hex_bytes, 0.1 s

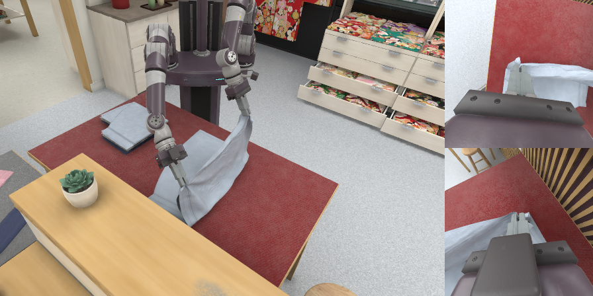R -93 750 689, 47 62 -63, -81 1 -59, 4. L 129 656 989, 40 87 -30, -61 1 -79, 3. Base. Camera 907, 3 65 76, 100 -5 0

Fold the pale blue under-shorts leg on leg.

78E8117EA82B7F37DFF0977E7FF823800800800F19800800800
